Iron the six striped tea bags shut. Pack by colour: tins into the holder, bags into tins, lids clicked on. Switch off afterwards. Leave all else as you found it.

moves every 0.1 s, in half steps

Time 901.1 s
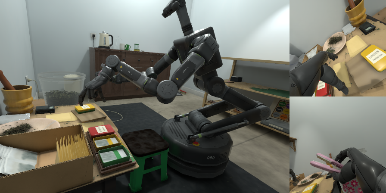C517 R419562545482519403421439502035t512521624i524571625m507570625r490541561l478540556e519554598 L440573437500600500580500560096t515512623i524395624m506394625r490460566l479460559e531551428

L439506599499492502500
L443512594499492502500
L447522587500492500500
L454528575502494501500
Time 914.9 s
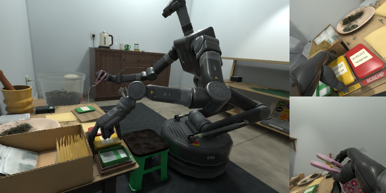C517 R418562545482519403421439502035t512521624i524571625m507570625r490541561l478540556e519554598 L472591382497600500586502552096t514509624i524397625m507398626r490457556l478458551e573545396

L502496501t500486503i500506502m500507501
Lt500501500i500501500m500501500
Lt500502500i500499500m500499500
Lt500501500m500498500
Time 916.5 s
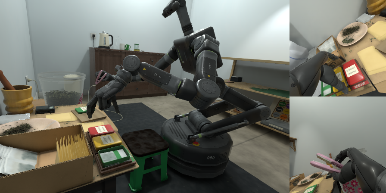C517 R419562545482519403421439502035t512521624i524571625m507570625r490541561l478540556e519554598 L464570400498600500583502555096t515511623i524399626m507394625r490459564l478460557e563543397

L441520600500494500500t500501500l500500502
L441516600500494500500r500501501
L440512601500496500500l500500502
L440506601500496500500
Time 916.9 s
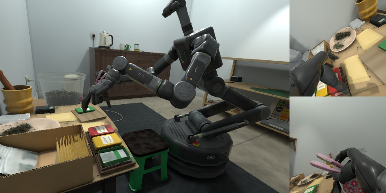C517 R419562545482519403421439502035t512521624i524571625m507570625r490541561l478540556e519554598 L450573421498600500581501558096t515512623i524399626m507394625r490460566l478460559e545549411

L440504601500494500500e422500571
L439502603500494500500l501501501
L437504602500494500500
L440508601500494500500
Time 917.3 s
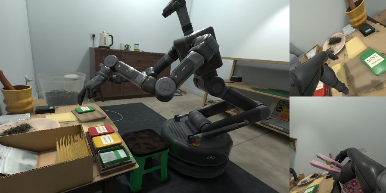C517 R419562545482519403421439502035t512521624i524571625m507570625r490541561l478540556e519554598 L436574442499600500578500562096t515512623i524399626m507394625r490460566l479461560e529548427

L445516591500496500500
L452524579500496500500
L457532574500496500500
L460536569
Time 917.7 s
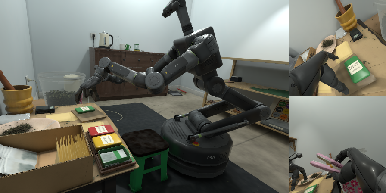C517 R419562545482519403421439502035t512521624i524571625m507570625r490541561l478540556e519554598 L425579460500600500576500565096t515512623i524399626m507394625r490460566l479461560e518545444

L468532553499498502500
L481522535
L490510518
hold
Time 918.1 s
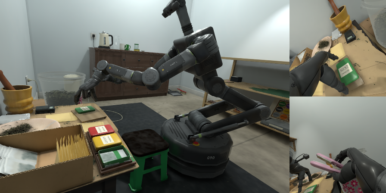C517 R419562545482519403421439502035t512521624i524571625m507570625r490541561l478540556e519554598 L421583466500600500576500565096t515512623i524399626m507394625r490460566l479461560e514542453

hold
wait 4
L501502498
hold
hold
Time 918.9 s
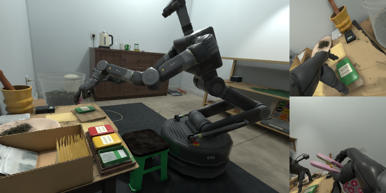C517 R419562545482519403421439502035t512521624i524571625m507570625r490541561l478540556e519554598 L421583466499600500576501565096t515512623i524399626m507394625r490460566l479461560e514542453

L503500499
hold
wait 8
L491524495
L483546493499498502500
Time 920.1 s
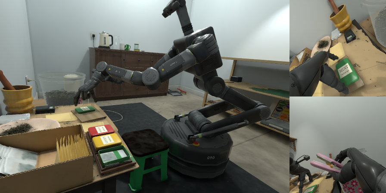C517 R419562545482519403421439502035t512521624i524571625m507570625r490541561l478540556e519554598 L420586465500600500576501565096t515512623i524399626m507394625r490460566l479461560e514542453

L487548495
L494532499
L498522499
L501518498
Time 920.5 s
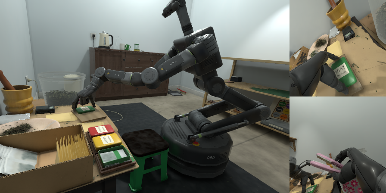C517 R419562545482519403421439502035t512521624i524571625m507570625r490541561l478540556e519554598 L418593465499600499575501566096t515513623i524399626m507394625r490460566l479461560e513541456

L501516498
L501514498
Li500495498
L502504501t500498501i500495498
Li500497499m500503500
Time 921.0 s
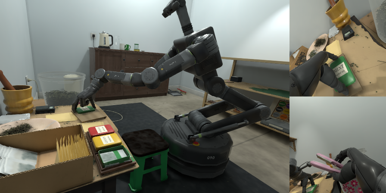C517 R419562545482519403421439502035t512521624i524571625m507570625r490541561l478540556e519554598 L418595465499600499575502566096t515514622i523397625m506394625r490460566l479461560e513541457

Li500498500m500506501
hold
Lm500506501
hold
Lm500505500
Lm500505500
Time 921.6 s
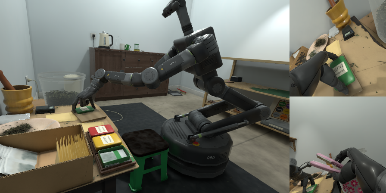C517 R419562545482519403421439502035t512521624i524571625m507570625r490541561l478540556e519554598 L418595465498600499575502566096t515513623i523395625m506397625r490460566l479461560e513541457

Lt500497501i500503501m500501500
Lt500491503i500506502m500503501r500500499l500500499
Lt500485504i500508502m500506501r500500497l500500497
Lt500483504i500509502m500508501l501500497
L503504499r500500497
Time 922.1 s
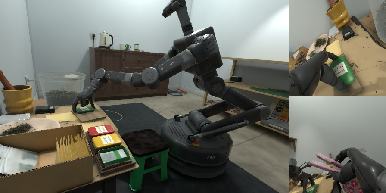C517 R419562545482519403421439502035t512521624i524571625m507570625r490541561l478540556e519554598 L418595465498600499575502566096t515511623i524398625m506398625r490460564l479461557e513541457

Lt500483504i500509502m500509501r500500497l501499497
hold
Li499509502r500500497
Lr500500497l500500498
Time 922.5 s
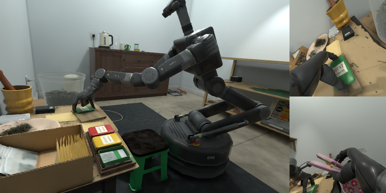C517 R419562545482519403421439502035t512521624i524571625m507570625r490541561l478540556e519554598 L418595465499600499575502566096t515510623i524398625m506398625r490460560l479460554e513541457

hold
Lt501484504r500499498l500500498
hold
hold
Lr499499499l500499499
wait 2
Lr500499499l500499499
L506494494
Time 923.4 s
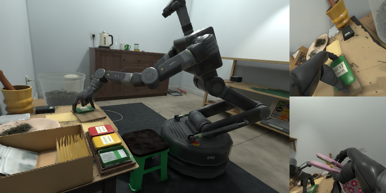C517 R419562545482519403421439502035t512521624i524571625m507570625r490541561l478540556e519554598 L418595465499600499575502566096t515511623i523398625m506398625r490459557l478459552e513541457

L513466484500502500500e507506467
L519444469499502502500r500498499e513510448
L531444451497504501500t500486503i500507501m500506500
L544458433t500493501i500504500m500503500
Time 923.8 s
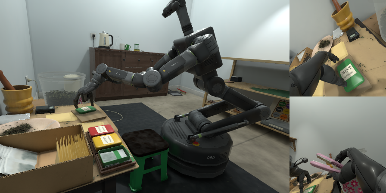C517 R419562545482519403421439502035t512521624i524571625m507570625r490541561l478540556e519554598 L422586459498600498576503564073t516495627i523407627m506407626r490457556l478458551e517544447

L551468416497504501500t499512497i501494498m500496499r500502505l501501504
L540482435498504499500t499512497m500496499r500503510l501503509
L518494471t499507499i500497500m500499500l501502507
Lt500504499i500500499m500498500l500501505
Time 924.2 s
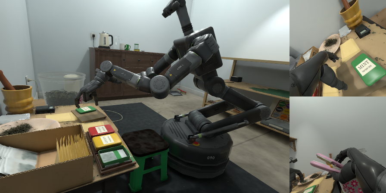C517 R419562545482519403421439502035t512521624i524571625m507570625r490541561l478540556e519554598 L430581447498600497578503563086t515504625i524402626m506404625r490460564l479461558e524548435

Lt500499500i500502500m500501500
L503500499t500493501i500503500m500503500r500500499l500500499
Lt500487501i500505501m500506500r500500497l501500497
Lt500488501i500506501m500506500
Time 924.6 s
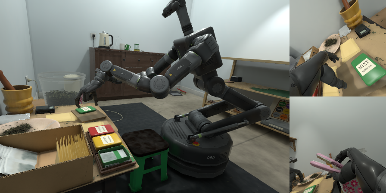C517 R419562545482519403421439502035t512521624i524571625m507570625r490541561l478540556e519554598 L430581447498600497578503563076t515497626i523406626m506407626r490460564l479461558e523548435

Lt500506498i500497499m500496500r500500502l500500502
Lr500500502l500500502
Lm500494500r500500502
Li500498500r500500501l500500501
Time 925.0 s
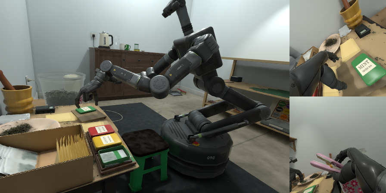C517 R419562545482519403421439502035t512521624i524571625m507570625r490541561l478540556e519554598 L430581447498600497578503563084t515502625i523403625m506404626r490460565l479461559e523548435

hold
hold
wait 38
L490504531502496501500t500502500i500499500m500498500
L477508563503490499500t500507500i500497501m500493500
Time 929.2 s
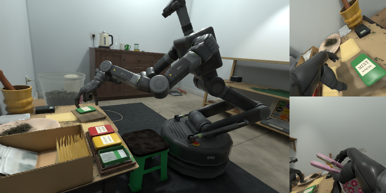C517 R419562545482519403421439502035t512521624i524571625m507570625r490541561l478540556e519554598 L430581447498600497578503563085t515503624i524403625m506403626r490460566l479461560e522547437

L473510579503488499500t500509499i500495500m500491500
L474510572503488499500i500493499
L481508556503490499500
L487504536501494498500
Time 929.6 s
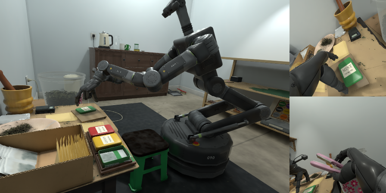C517 R418562545482519403421439502035t512521624i524571625m507570625r490541561l478540556e519554598 L423583464500600500572501570096t515512623i524395625m506394626r490460566l479461560e515543452

L495504518
hold
hold
hold
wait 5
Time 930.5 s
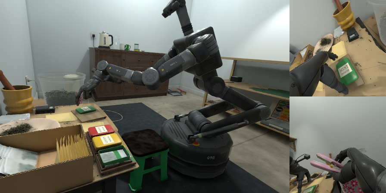C517 R419562545482519403421439502035t512521624i524571625m507570625r490541561l478540556e519554598 L422584466500600500571500571096t515512623i524394624m506394626r490460566l479461560e514542454

hold
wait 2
L493522496501498503500
L488544493
L489544494499500502500
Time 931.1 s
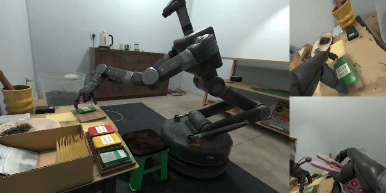C517 R418562545482519403421439502035t512521624i524571625m507570625r490541561l478540556e519554598 L421590465500600500570500571096t515513623i524394624m506394626r490460566l479461560e514542455

L495530497
L500520500
L502516501
L500514500
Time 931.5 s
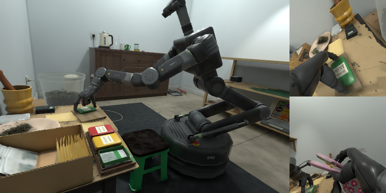C517 R419562545482519403421439502035t512521624i524571625m507570625r490541561l478540556e519554598 L420594465499600499571501571096t515513623i524394624m506394626r490460566l479461560e514542457

L501514498
hold
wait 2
Lt500491502i500509502m500505500
hold
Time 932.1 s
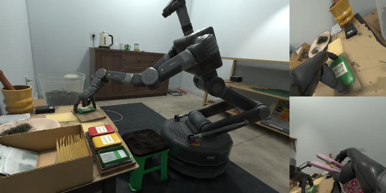C517 R419562545482519403421439502035t512521624i524571625m507570625r490541561l478540556e519554598 L420595465499600499571502571096t515511623i524396625m507394625r490460566l479461560e514542457

Lt500494501i500506501
Lt500497501i500501501m500505500
L502502501m500505500
Lt501495502i500504501m500501501
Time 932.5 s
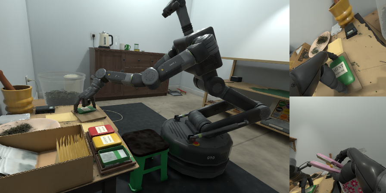C517 R419562545482519403421439502035t512521624i524571625m507570625r490541561l478540556e519554598 L420595465499600499571502571096t514510623i524396625m507397625r490460566l479461560e514542457

Lt501488503i499508502m500502501r500500499l500500499
Lt501482503i499510502m500505501r500500497l501500497
Lt501479503i499510502m500508501
Lt500481503r500500497l501499497
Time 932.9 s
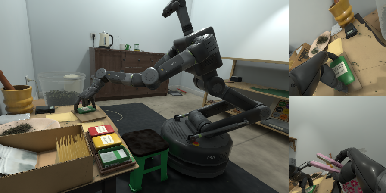C517 R419562545482519403421439502035t512521624i524571625m507570625r490541561l478540556e519554598 L420595465499600499570501571096t515508624i524397625m506397625r490460564l479461557e514542457

Li500511502r500500497l501500497
hold
Lr500500497l500500498
hold
Lr500499497l500499498
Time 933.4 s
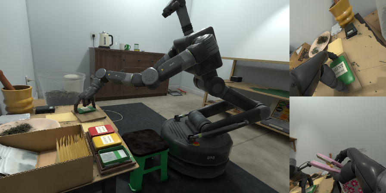C517 R419562545482519403421439502035t512521624i524571625m507570625r490541561l478540556e519554598 L420595465499600499570502571096t514508624i524398625m506397625r490460559l479460553e514542457

hold
hold
Lr499499498l500499499
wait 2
L503494499i499511502r500499499l500499499
L504482497
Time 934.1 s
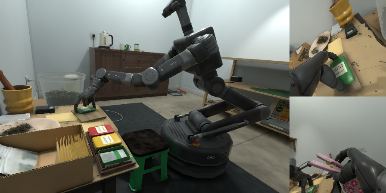C517 R419562545482519403421439502035t512521624i524571625m507570625r490541561l478540556e519554598 L420595465499600499570501571096t514509624i524398625m507397626r490458557l478459551e514542457

L506462489
L511448481499502502500
L523446462499504502500e514510446
L534454446500506500500
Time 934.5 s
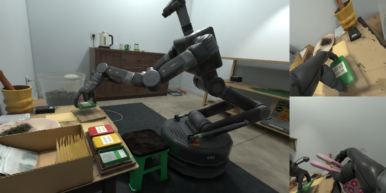C517 R419562545482519403421439502035t512521624i524571625m507570625r490541561l478540556e519554598 L423585461498600499571502570096t514509624i524398625m507398626r490458556l478458551e516544450

L546466425498506499500
L554478411496506500500
L558484402496508500500
L561486401497508501500
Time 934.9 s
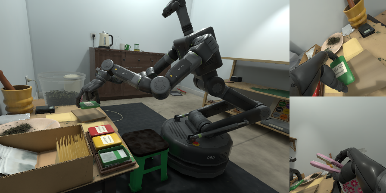C517 R419562545482519403421439502035t512521624i524571625m507570625r490541561l478540556e519554598 L434579443498600496575504566096t514509624i524398625m507398626r490458556l478458551e526549433

L559488400497508501500e563506411
L558492402496508498500e562498416
L558496402496508498500e566494422
L561498401497508501500e573490426
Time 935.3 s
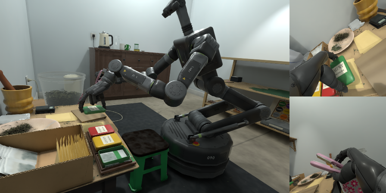C517 R419562545482519403421439502035t512521624i524571625m507570625r490541561l478540556e519554598 L447577422498600494579506561096t514509624i524398625m507398626r490458556l478458551e541550415

L561498401497508501500e576484428
L561500401496508500500e576478432
L558502402496506500500e578472438
L558502402497506501500
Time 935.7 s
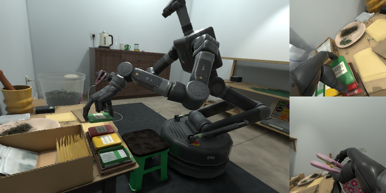C517 R419562545482519403421439502035t512521624i524571625m507570625r490541561l478540556e519554598 L460577401497600491582508557096t514509624i524398625m507398626r490458556l478458551e558545401

L559502405497508501500
L558506407497506501500
L552508414497506501500
L548512421
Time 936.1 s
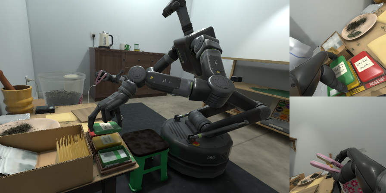C517 R419562545482519403421439502035t512521624i524571625m507570625r490541561l478540556e519554598 L472578381496599490585509552096t514509624i524398625m507398626r490458556l478458551e574536391

L547514428498504499500
L546514429497504501500
L535510444497504501500
L522508464
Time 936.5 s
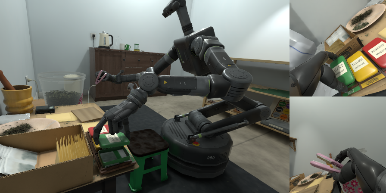C517 R419562545482519403421439502035t512521624i524571625m507570625r490541561l478540556e519554598 L481580367495599488586510549096t514509624i524398625m507398626r490458556l478458551e584528386

L512504482
hold
hold
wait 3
L501502503
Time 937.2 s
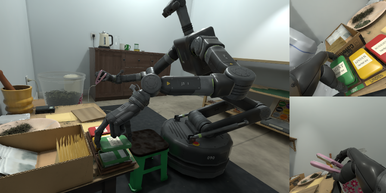C517 R419562545482519403421439502035t512521624i524571625m507570625r490541561l478540556e519554598 L483581364495599488586510549096t514509624i524398625m507398626r490458556l478458551e585527386

hold
hold
hold
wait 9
L501518503498502499500
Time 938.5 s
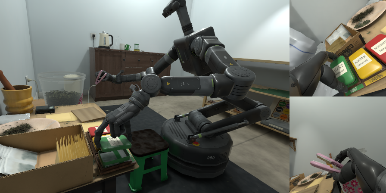C517 R419562545482519403421439502035t512521624i524571625m507570625r490541561l478540556e519554598 L482581365495599488587510549096t514509624i524398625m507398626r490458556l478458551e585527386

L502534505496502498500
L503536504496500498500
L502524501
L502512496502500501500
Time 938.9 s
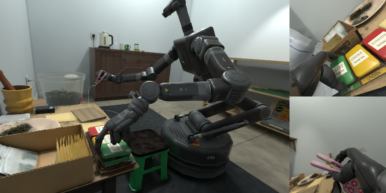C517 R419562545482519403421439502035t512521624i524571625m507570625r490541561l478540556e519554598 L483588365496599487587510549096t514509624i524398625m507398626r490458556l478458551e584531388

L504504493504500502500
L505502491509500505500
L506504494514500508500
L502504496e505490496
